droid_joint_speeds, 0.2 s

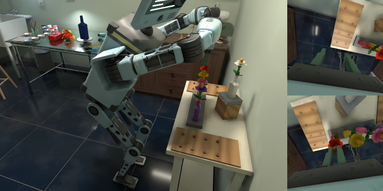R joints 140 -9 -88 71 108 -97 82, 453 120 1038, 1 -2 -100, -1 -100 2, 13. L joints 140 64 -83 112 -72 108 -129, 437 327 1056, 0 -1 -100, 0 -100 1, 60. Torso joints 364. Base. Camera 429 -973 1479, -25 80 -55, 95 31 1

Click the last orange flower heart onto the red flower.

[-0.03, 0.01, -0.02, 0.04, -0.02, 0.03, 0.02, 1.00, 0.00, 0.00, 0.00, 0.00, 0.00, 0.00, 0.00, 0.46, 0.000, 0.000, 0.000, 0.00]
